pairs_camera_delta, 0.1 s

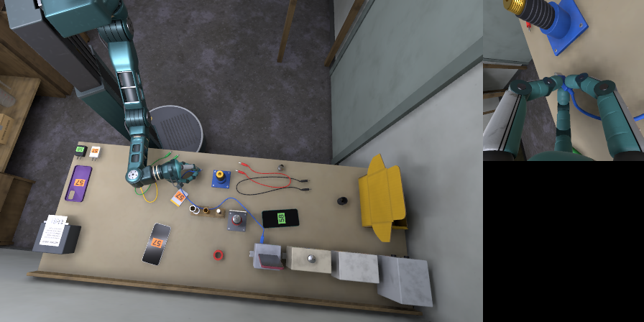R -204 42 1058, 70 1 71, -66 39 64, 6, tips 0 -10 151, 10 6 152, -10 6 151. Base. Camera 1072, 1 -30 -95

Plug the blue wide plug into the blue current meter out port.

position x=+0 y=-2 z=-2 grip=-6 thumb thumb_x=+0 thumb_y=+5 thumb_z=-3 index index_x=-12 index_y=-6 index_z=-7 middle middle_x=+11 middle_y=-5 middle_z=-6 | base forward=+0 left=+0 turn_left=+0.0
